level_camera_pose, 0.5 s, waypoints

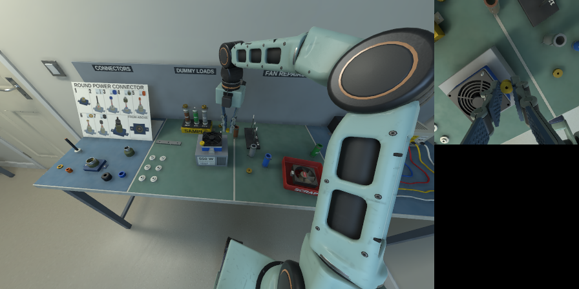R 49 407 495, 0 100 -1, 93 -1 -36, 18. Camera 590, 0 72 69, 100 0 0
R512602374500600499593499464018

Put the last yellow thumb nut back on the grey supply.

R505602380500600499600500502011
